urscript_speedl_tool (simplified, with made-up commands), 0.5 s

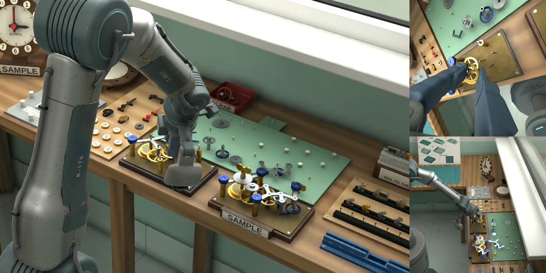R -23 875 1227, -8 88 46, 15 47 -87, 22. Base. Camera 934, 3 56 83, 100 -5 0

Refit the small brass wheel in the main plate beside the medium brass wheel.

speedl(in_tool([0.000, 0.004, 0.003, 0.00, 0.00, 0.00]), a=5)
rq_move(215)
set_base([0.000, 0.000, 0.000])
